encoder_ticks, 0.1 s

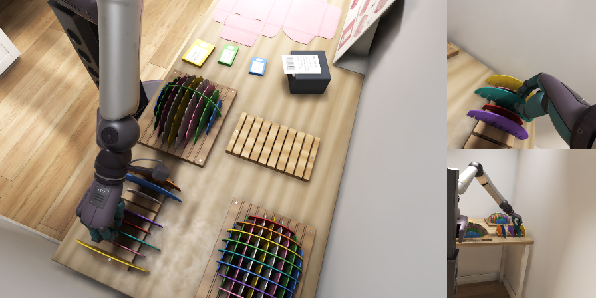R joints 21 64 -30 79 131 -11 -84, 518 -483 90, 4 -17 -98, 22 -96 18, 9, tips 15 35 124, 23 59 125, 6 59 125, -10 40 66, -21 39 60. Torso joints 742. Base. Camera 778 -460 754, -23 38 -90, 82 57 3
2287,2773,1708,2950,3541,1928,1092,9,15,35,124,23,59,125,6,59,125,-10,40,66,-21,39,60,742,0,0,2048

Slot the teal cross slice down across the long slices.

2287,2773,1708,2950,3541,1928,1092,9,15,35,124,24,59,126,6,59,125,-10,40,66,-21,39,60,742,0,0,2048
